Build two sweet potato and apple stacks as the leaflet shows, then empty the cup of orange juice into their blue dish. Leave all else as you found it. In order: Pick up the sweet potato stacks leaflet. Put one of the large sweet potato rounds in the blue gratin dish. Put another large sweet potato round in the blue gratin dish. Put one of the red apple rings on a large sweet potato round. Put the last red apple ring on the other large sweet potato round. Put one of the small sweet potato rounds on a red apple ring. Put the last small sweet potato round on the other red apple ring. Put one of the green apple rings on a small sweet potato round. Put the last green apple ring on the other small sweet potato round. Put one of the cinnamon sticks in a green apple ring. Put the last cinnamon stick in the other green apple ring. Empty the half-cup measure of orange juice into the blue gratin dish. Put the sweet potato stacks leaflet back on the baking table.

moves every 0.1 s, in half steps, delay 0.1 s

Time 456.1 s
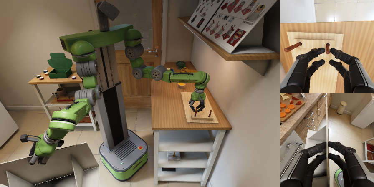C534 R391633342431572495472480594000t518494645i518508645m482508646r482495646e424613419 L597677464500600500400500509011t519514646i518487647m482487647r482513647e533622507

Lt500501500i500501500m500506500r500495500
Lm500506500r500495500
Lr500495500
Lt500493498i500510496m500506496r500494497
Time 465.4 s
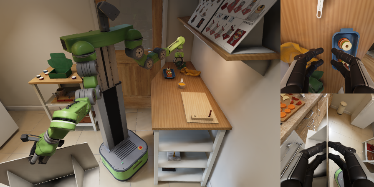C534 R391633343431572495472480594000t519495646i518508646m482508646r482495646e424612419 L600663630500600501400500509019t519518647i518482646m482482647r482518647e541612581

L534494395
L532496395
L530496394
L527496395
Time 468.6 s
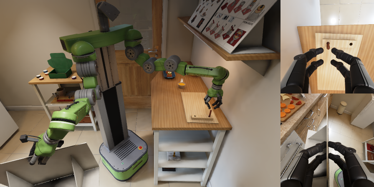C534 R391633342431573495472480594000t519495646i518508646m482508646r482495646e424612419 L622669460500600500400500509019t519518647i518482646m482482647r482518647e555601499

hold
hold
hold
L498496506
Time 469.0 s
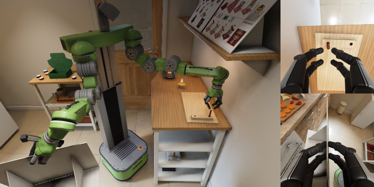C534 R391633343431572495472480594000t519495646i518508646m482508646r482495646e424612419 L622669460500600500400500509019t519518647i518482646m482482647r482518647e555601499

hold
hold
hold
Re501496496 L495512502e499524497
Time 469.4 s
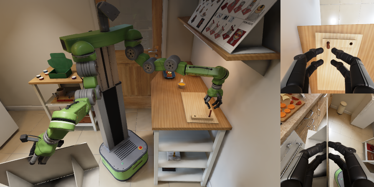C534 R391633343431572495472480594000t519495646i518508646m482508646r482495646e424612419 L622669461500600500400500509019t519518647i518482646m482482647r482518647e555601499

L493526502
L493534502
L497526503
L497524503
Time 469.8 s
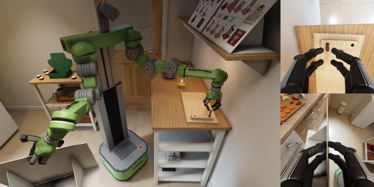C534 R391633342431572495472480594000t519495646i518508646m482508646r482495646e424612419 L622674460500600500400500509019t519518647i518482646m482482647r482518647e555606499

L499516504
L499508504
hold
hold
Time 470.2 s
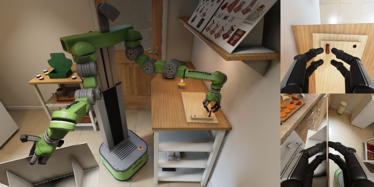C534 R391633343431572495472480594000t519495646i518508646m482508646r482495646e424612419 L622677461500600500400500509019t519518647i518482646m482482647r482518647e555608499

Lt500497500i500502500m500503500r500497500
Lt500495500i500504500m500505500r500495500
Lt500495500i500505500m500505500r500495500
Lt500495500i500505500m500505500r500495500
Lt500495500i500505500m500505500r500495500
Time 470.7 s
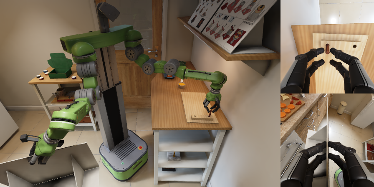C534 R391633343431572495472480594000t519495646i518508646m482508646r482495646e424612419 L622677461500600500400500509012t519514647i518485646m482486647r482514647e555608499

Lt500495500i500505500m500505500r500495500
Lt500500499i500499500m500505500r500494500
Lm500506500r500494500
Lt500495498i500506498m500504498r500496498
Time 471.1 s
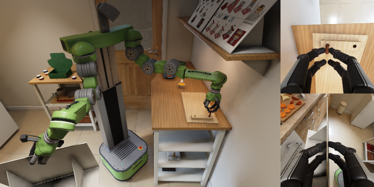C534 R391633343431572495472480594000t519495646i518508646m482508646r482495646e424612419 L622677461500600500400500509008t519511647i518487647m482491647r482509647e555608499

Lt500489497i500515495m500510495r500490495
Lt500485494i500521491m500517490r500484490
Rt500514492i500478488m500477487 Lt500485493i500522489m500518490r500482490
Li500522489
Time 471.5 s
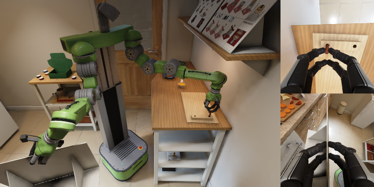C534 R391633343431572495472480594000t519495646i518508646m482508646r482495646e424612419 L622677461500600500400500509005t519509647i518488647m482494646r482506646e555608499

hold
L497494503
L497474503i500522490
L498452506
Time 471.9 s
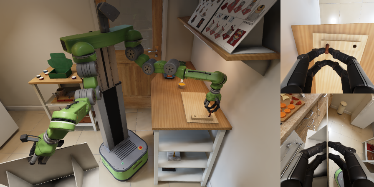C534 R391633343431572495472480594000t518495645i518508646m482508646r482495646e424612419 L622677461500600500400500509005t519509646i518488647m482495645r482505645e555608499

L497444522
L495450545
L494474578
L494494604
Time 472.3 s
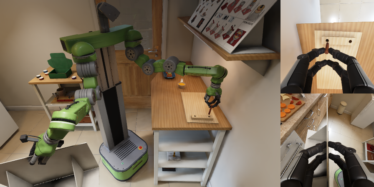C534 R391633342431572495472480594000t518495645i518508646m482508646r482495646e424612419 L621667465500600500400500509005t519509646i518488647m482495645r482505645e553604502

L494508616
L495508619
L494510616
L495508614
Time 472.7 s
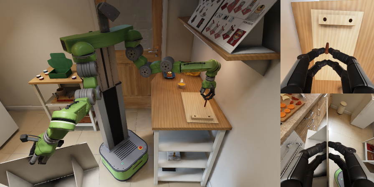C534 R391633343431572495472480594000t518495645i518508646m482508646r482495646e424612419 L621667487500600499400500509005t519509646i518488647m482495645r482505645e548609515

L495504614
L495502614
L492502616
L490502615
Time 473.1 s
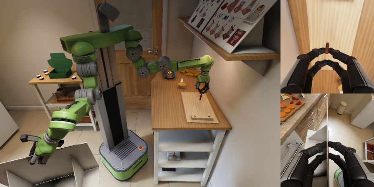C534 R391633343431572495472480594000t518495645i518508646m482508646r482495646e424612419 L620668511500600499400500509005t519509646i518488647m482495645r482505645e544613526

L488500614
L488498614
L486496614
L484496613
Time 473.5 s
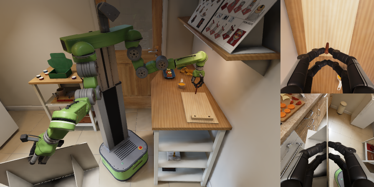C534 R391633343431572495472480594000t518495645i518508646m482508646r482495646e424612419 L618668535500600499400500509005t519509646i518488647m482495645r482505645e541614536

L480496614
L478494613
L477492610
L474492612
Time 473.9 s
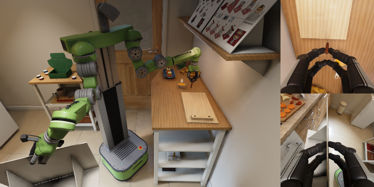C534 R391633343431572495472480594000t518495645i518508646m482508646r482495646e424612419 L614668558500600499400500509005t519509646i518488647m482495645r482505645e539615546

L472492611
L469490610
L465490608
L463490608
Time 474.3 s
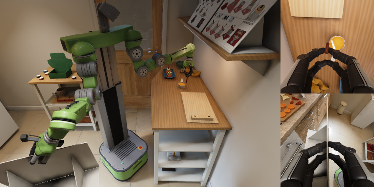C534 R391633343431572495472480594000t518495645i518508646m482508646r482495646e424612419 L608666581500600499400500509005t519509646i518488647m482495645r482505645e537615555

L459488607
L456488603
L452490602
L450490601
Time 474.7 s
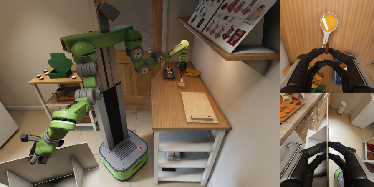C534 R391633343431572495472480594000t518495645i518508646m482508646r482495646e424612419 L600664604500600499400500509005t519509646i518488647m482495645r482505645e535613565

L447490600
L445490599
L440492596
L439494591
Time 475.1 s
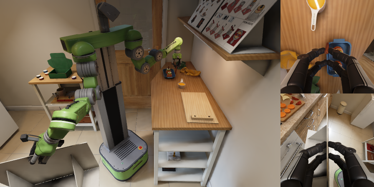C534 R391633343431572495472480594000t518495645i518508646m482508646r482495646e424612419 L589662625500600499400500509005t519509646i518488647m482495645r482505645e532612575

L445498574
L458502553
L476502528
hold
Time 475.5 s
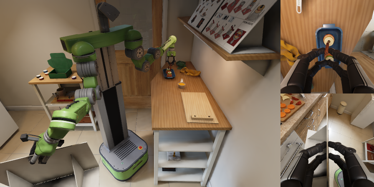C534 R391633343431572495472480594000t518495645i518508646m482508646r482495646e424612419 L579662640500600499400500509005t519509646i518488647m482495645r482505645e529611583

hold
hold
hold
hold
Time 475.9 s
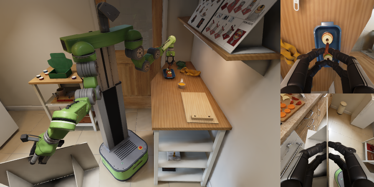C534 R391633343431572495472480594000t518495645i518508646m482508646r482495646e424612419 L578662641500600500400500509005t519509646i518488647m482495645r482505645e528611584

L497500501
hold
Rt500513493i500477487
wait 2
L494502492499500496500
L493506485500500494500
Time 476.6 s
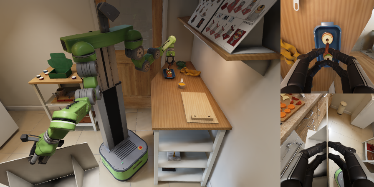C534 R391633343431572495472480594000t518495645i518508646m482508646r482495646e424612419 L578662641500600500400500509005t519509646i518488647m482495645r482505645e528611584

L494510485499500496500
L497514490499502497500
L497516497
L497518501
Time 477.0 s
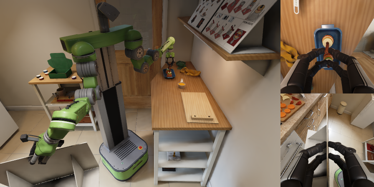C534 R391633343431572495472480594000t518495645i518508646m482508646r482495646e424612419 L577665638503600500401503510005t519509646i518488647m482495645r482505645e526614581

L497522501
L497528501
L497528501
L497526501
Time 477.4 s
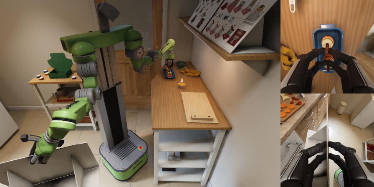C534 R391633343431572495472480594000t518495645i518508646m482508646r482495646e424612419 L577670638503600499401503510005t519509646i518488647m482495645r482505645e526617581

L497528501
L497528501t500489495i500516493m500513494r500487494
L497526501t500496498i500506498m500505498r500496498
L497522501t500501500i500499500m500499500r500501500
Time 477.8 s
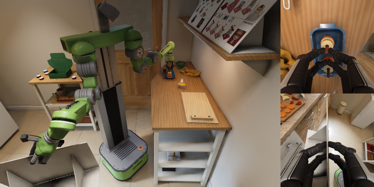C534 R391633343431572495472480594000t518495645i518508646m482508646r482495646e424612419 L577676638503600499401503510005t519509646i518488647m482494645r482505646e526620581

L497512501t500501500i500499500m500499500r500501500
Lt500502500i500498500m500498500r500501500
Lt500502500i500498500m500498500r500502500
Lt500506500i500495500m500493500r500507500
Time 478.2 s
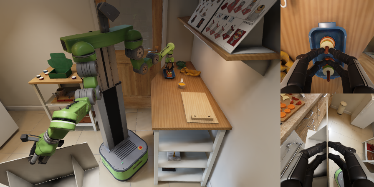C534 R391633343431572495472480594000t518495645i518508646m482508646r482495646e424612419 L577678638503600500401503510010t519511647i518485647m482492646r482507646e525622580

Lt500506500i500495499m500491500r500509500
Li500497500r500508501
Li500499500m500495501r500506501
hold
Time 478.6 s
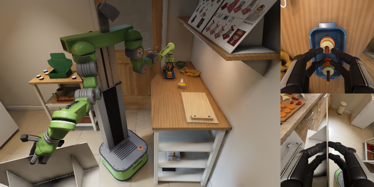C534 R391633343431572495472480594000t518495645i518508646m482508646r482495646e424612419 L577678638503600500401503510020t519517647i518481647m482484646r482516646e525622580

R497494501 L497496501
R497482501e500482500 L497484501m500499500e500502500
R497466501e500470500 L497468501e500492500
R497464501e500470500 L497466501e500480500
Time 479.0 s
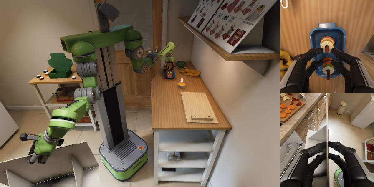C534 R391631343431572495472480594000t518495645i518508646m482508646r482495646e424611419 L577676638503600500401503510020t519518647i518481647m482482647r482518647e525622580

R497472501e500476500 L499472502e500476500
R497480501e502480501 L497480501e500480500
R497478501e502478501 L497478501e498480499
R497478501e502478501 L497478501e498478499
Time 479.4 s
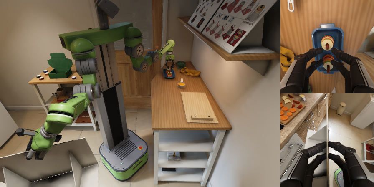C534 R391625343431572495472480594000t518495645i518508646m482508646r482495646e424605418 L577670638503600500401503510020t519518647i518481647m482482647r482518647e526618581

R497476501e502478501 L499476502e500476500
R497476501e502478501 L499478502e500478500
R497476501e502478501 L497478501e499480497
R497478501e502480501 L497480501e499480497
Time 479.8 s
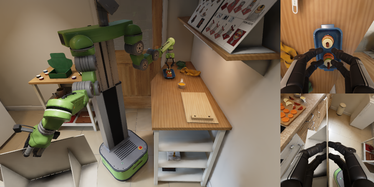C534 R391621343431572495472480594000t518495645i518508646m482508646r482495646e424600418 L577666638503600500401503510020t519518647i518481647m482482647r482518647e526613581

R497478501e502480501 L497480501e498480499
R497478501e502480501 L497480501e498480499
R499478502e502478501 L497480501e498480499
R499478502e501478503 L497480501e498480499
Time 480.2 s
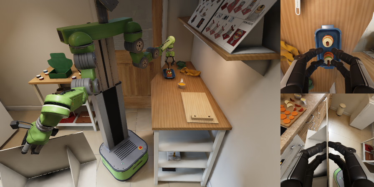C534 R391616343431572495472480594000t518495645i518508646m482508646r482495646e424596418 L577662638503600500401503510020t519518647i518481647m482482647r482518647e526609581

R497476501e502478501 L497478501e498480499
R497478501e500480500 L497478501e498480499
R497480501e500480500 L497480501e500480500
R497480501e502480501 L497480501e500480500
